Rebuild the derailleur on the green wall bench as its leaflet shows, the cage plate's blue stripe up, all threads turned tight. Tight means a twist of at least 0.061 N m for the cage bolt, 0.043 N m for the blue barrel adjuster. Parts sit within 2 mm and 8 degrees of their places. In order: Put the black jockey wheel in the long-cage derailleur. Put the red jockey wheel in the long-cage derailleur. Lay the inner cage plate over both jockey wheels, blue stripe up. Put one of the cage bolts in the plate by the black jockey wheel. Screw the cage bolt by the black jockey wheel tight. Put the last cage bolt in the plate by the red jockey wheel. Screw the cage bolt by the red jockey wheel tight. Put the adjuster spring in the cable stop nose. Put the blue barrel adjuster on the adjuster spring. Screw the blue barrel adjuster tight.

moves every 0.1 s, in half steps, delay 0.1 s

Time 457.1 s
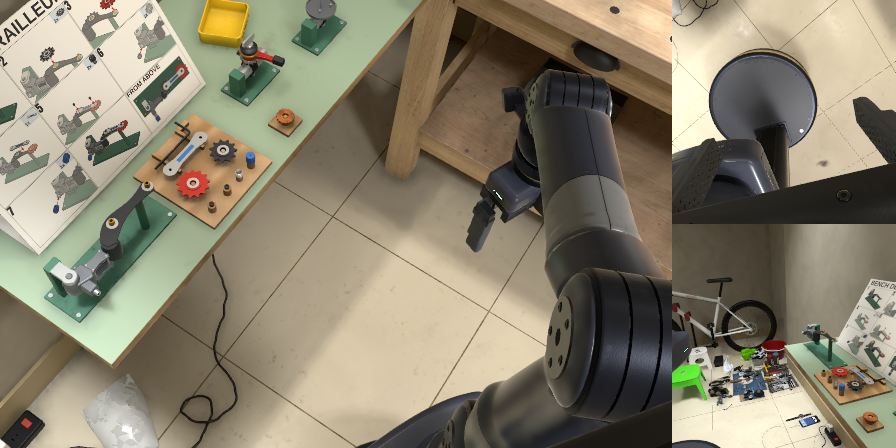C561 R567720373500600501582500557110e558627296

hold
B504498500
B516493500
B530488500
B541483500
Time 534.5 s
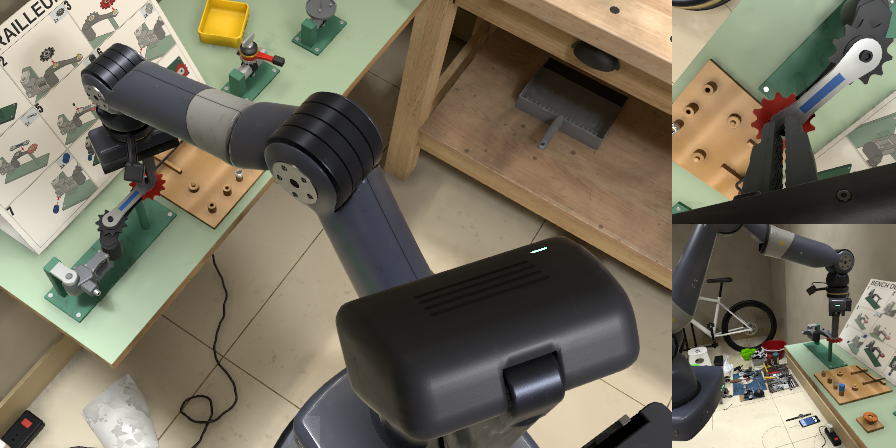C561 R443762408499600499408499461006e508672364

R504500502501618498500
R504500502501618498500
R504500502500620500500
R504500502500618500500
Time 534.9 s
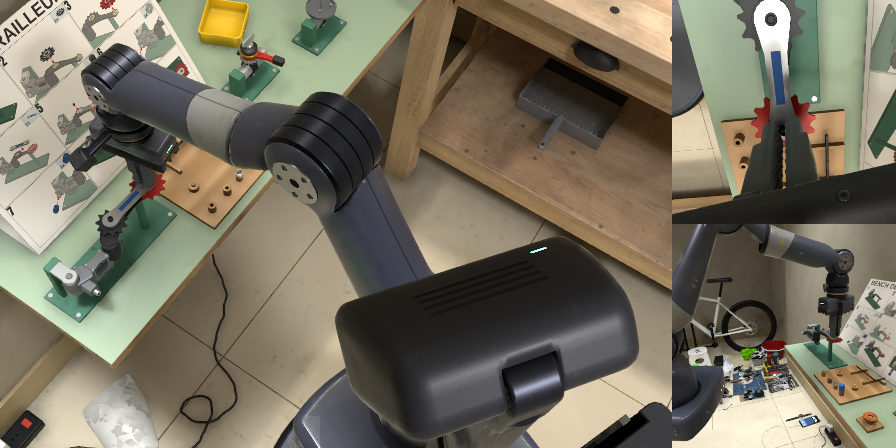C561 R443762408499600499412499548006e508672364

R504500502501618498500
R504500500501620498500
R504500500500620500500
R504500500500618500500
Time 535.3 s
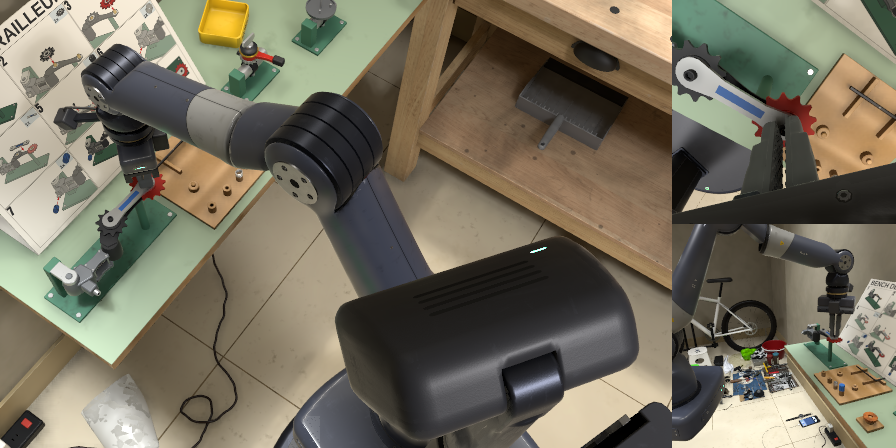C561 R443762408499600500482500598006e508672364

R504500500498618499500
R504500500498620499500
R504500500498618499500
R504500500500620500500
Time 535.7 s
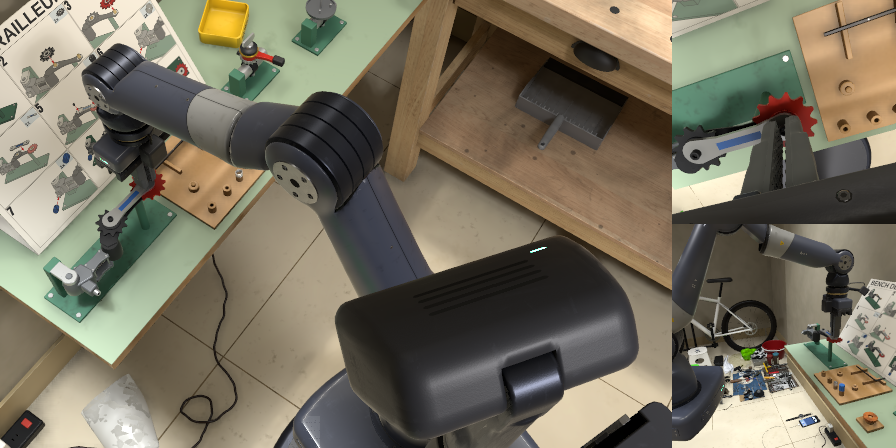C561 R443762409499600500574501568006e508672364

R504500500500618500500
R503500499498620499500
R503500499498618499500
R503500499500618500500
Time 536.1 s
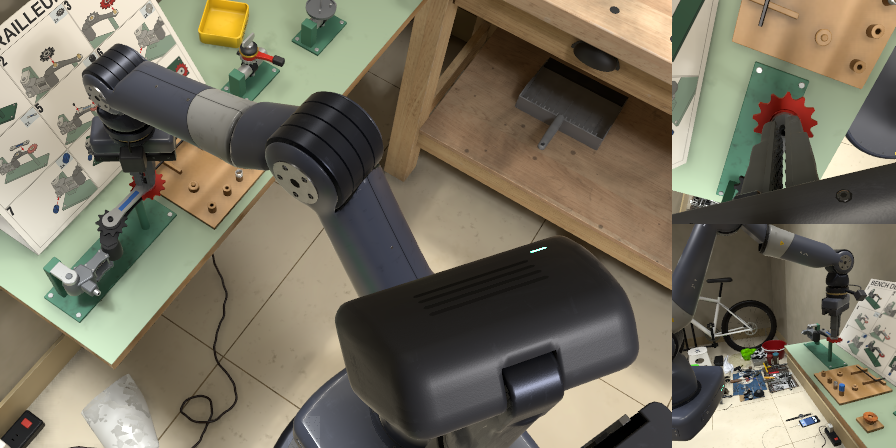C561 R443762409499600500600501496006e508672364

R503500499500618500500
R503500499500620500500
R503500499500616500500
R503500499500610500510
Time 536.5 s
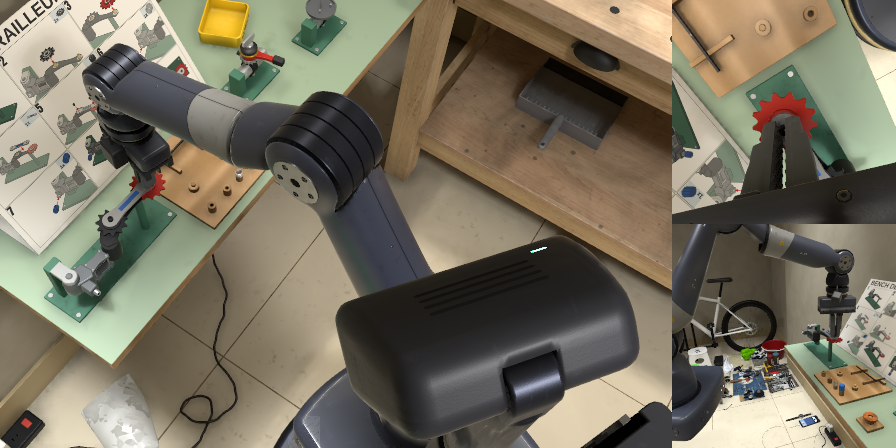C561 R443762409499600500559501419006e508672364

R502500501500568500507
R502500501500524500500
hold
R503498499500492500500
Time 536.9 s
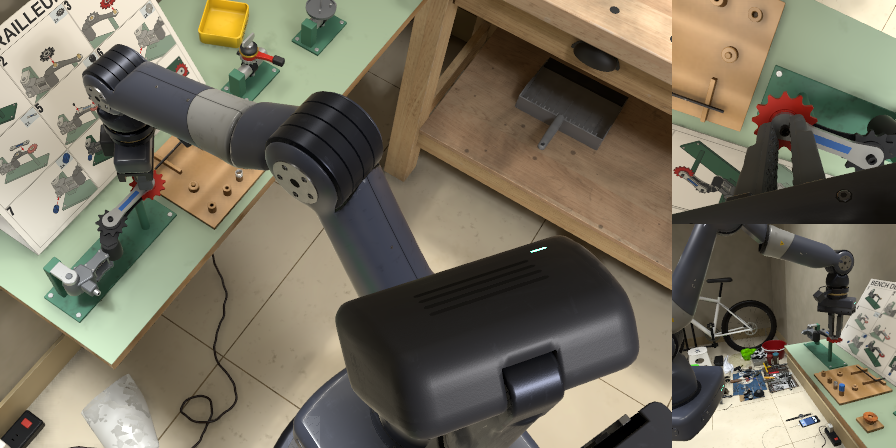C561 R443762409499600500510500400013e508672364

R501498498500452500500
R501498498500408500500
R503498499500388500500
R503498499500384500500
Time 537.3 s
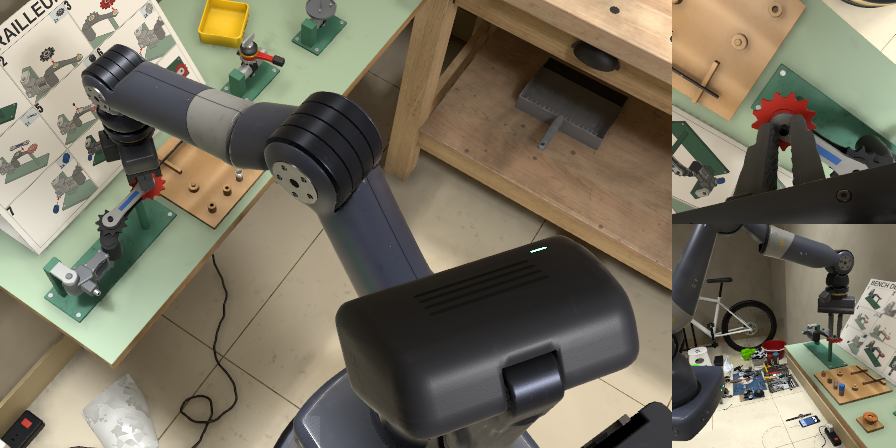C561 R443762408499600500544500410013e508672364

R502498501500386500500
R502498501500386500500
R503498499499386502500
R503498499499384502500
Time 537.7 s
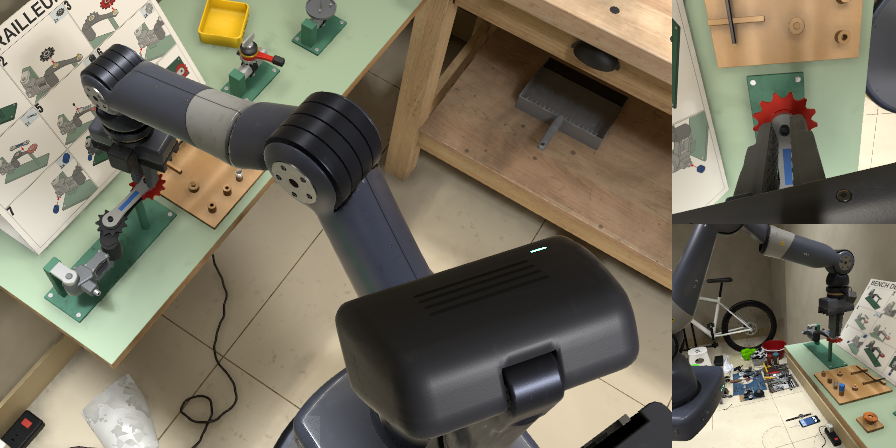C561 R443762409499600500597501476013e508672364

R503498499500386500500
R503500499500384500500
R503500499500386500500
R503498499500384500500
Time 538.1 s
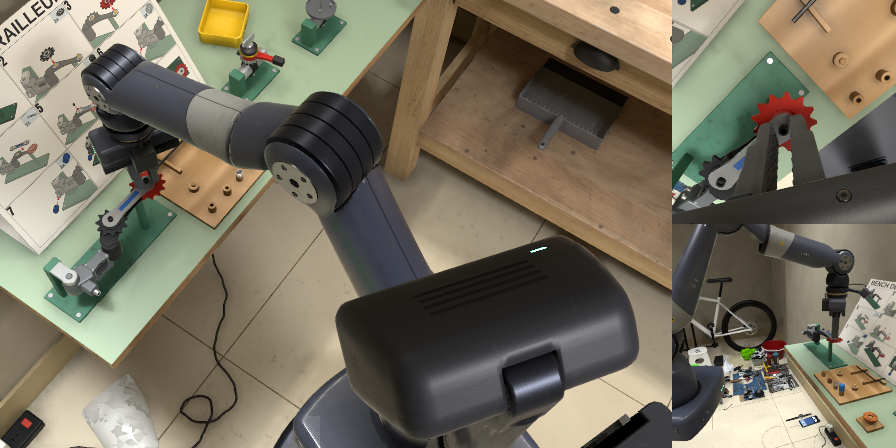C561 R443762408499600499581501559013e508672364

R503498499500384500500
R502498501499386502500
R502498501499388502500
R503498499502388501500
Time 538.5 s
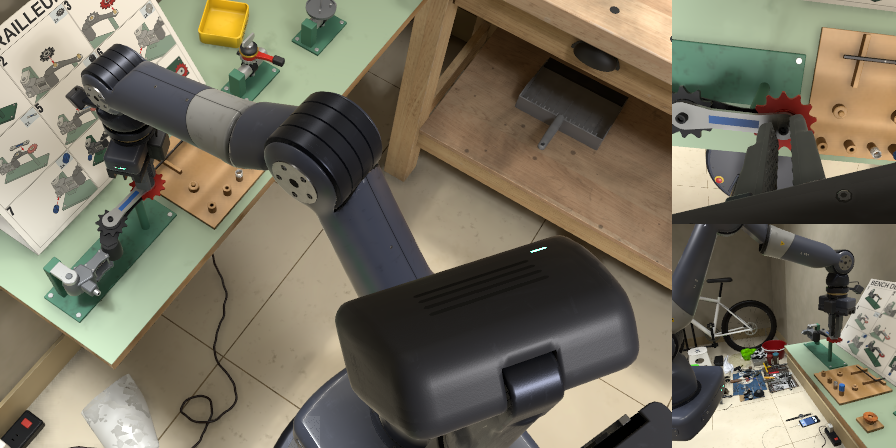C561 R443762409499600499506501600013e508672364

R503498499502384501500
R503498499500384500500
R502498501500386500500
R501498498500388500500
